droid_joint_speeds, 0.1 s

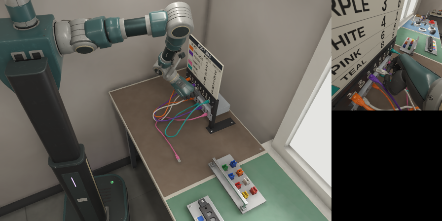R joints 32 102 -98 113 -142 67 27, 121 -612 968, 25 -42 -87, -88 -48 -2, 0, tips 16 37 106, 19 54 108, 7 45 63, -10 44 55, -22 42 51. Torso joints 881. Base. Camera -835 -306 1908, 67 -12 -73, -18 -98 0

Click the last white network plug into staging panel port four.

[0.00, 0.03, -0.03, -0.02, -0.06, -0.11, 0.12, 0.99, 0.000, 0.000, 0.000, 0.000, 0.000, 0.000, 0.000, 0.000, 0.000, 0.000, 0.000, 0.000, 0.000, 0.000, 0.000, 0.000, 0.000, 0.000, 0.00]
